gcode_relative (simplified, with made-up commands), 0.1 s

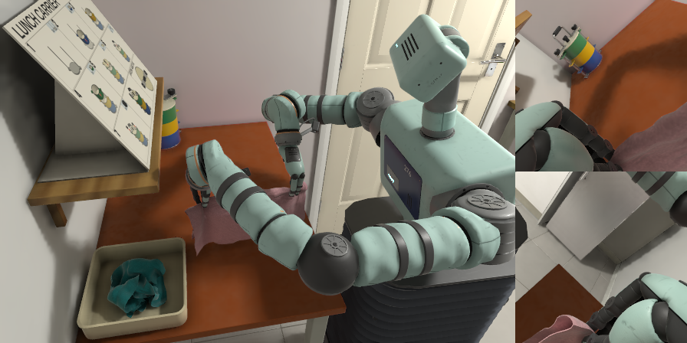R 366 -47 182, 0 1 -100, 2 100 1, 0, tips 12 30 104, 18 41 105, 3 42 105. L 590 -36 184, 0 -1 -100, -36 93 -1, 0, tips 13 -29 105, 18 -41 105, 3 -41 105. Base. Camera 551 629 753, -11 -80 -59, -99 13 1

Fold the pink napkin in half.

T1 G91 G1 X0.1 Y-0.5 Z1.4
T2 G91 G1 X0.1 Y-1.0 Z1.9
